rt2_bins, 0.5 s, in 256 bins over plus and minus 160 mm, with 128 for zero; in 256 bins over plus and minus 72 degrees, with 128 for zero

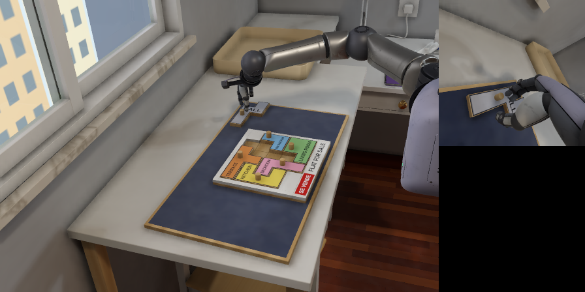R 598 -346 72, -1 0 -100, 50 -87 -1, 30, tips 13 18 104, 20 61 105, 6 61 105, -8 34 55. Base. Camera 152 914 786, 33 -77 -54, -93 -35 -7

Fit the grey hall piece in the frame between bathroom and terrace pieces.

0 135 122 121 128 128 128 159 128 128 128 128 128 128 128 128 128 128 128 128 128 128 128
